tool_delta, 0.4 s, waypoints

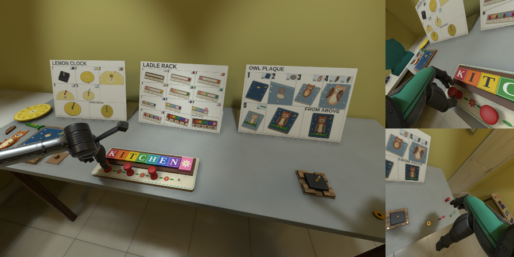R 474 224 183, 0 100 -1, 84 1 54, 96, tips 15 -12 123, 21 106 124, 4 106 125, -13 107 122, -28 104 102. L -328 436 356, -2 100 2, 67 3 -74, 29, tips 15 -24 124, 24 -68 125, 6 -69 125, -10 -40 65, -21 -39 59. Base. Head 11 32. Camera 494, -2 63 77, 100 3 0

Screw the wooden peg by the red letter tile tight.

R500500500t500500500 L500499501501499472475t503471491i499513496m499514495r500499498l500500498 B500500500 E500500
